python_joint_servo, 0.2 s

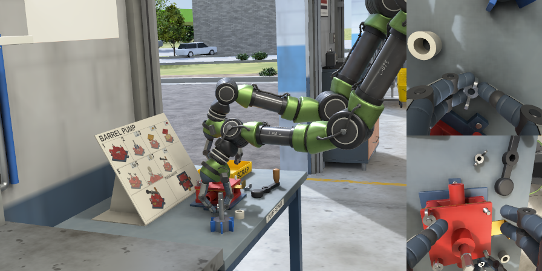R joints -8 23 86 -9 -84 -161, 608 -150 121, -24 5 -97, -95 20 25, 62, tips 0 -40 145, 12 39 146, -12 39 147. L joints -24 22 69 -31 -65 -126, 620 36 22, 0 0 -100, 92 38 0, 6, tips 0 12 144, 12 -8 146, -12 -14 146. Torso joints 731. Camera 405 1560 546, 16 -97 -19, -99 -15 -6
right.servo_j([-0.145, 0.398, 1.498, -0.153, -1.469, -2.808])
right.gripper.move(0.062)
right.move_thumb(0.000, -0.040, 0.145)
right.move_index(0.012, 0.039, 0.146)
right.move_middle(-0.012, 0.039, 0.147)
left.servo_j([-0.423, 0.382, 1.206, -0.548, -1.129, -2.206])
left.gripper.move(0.006)
left.move_thumb(0.000, 0.012, 0.144)
left.move_index(0.012, -0.008, 0.146)
left.move_middle(-0.012, -0.014, 0.146)
torso.move(0.731)

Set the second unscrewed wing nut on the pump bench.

right.servo_j([-0.144, 0.398, 1.498, -0.152, -1.468, -2.807])
left.servo_j([-0.422, 0.383, 1.180, -0.555, -1.106, -2.192])
left.gripper.move(0.000)
left.move_thumb(0.000, 0.004, 0.141)
left.move_index(0.012, -0.002, 0.143)
left.move_middle(-0.012, -0.006, 0.143)
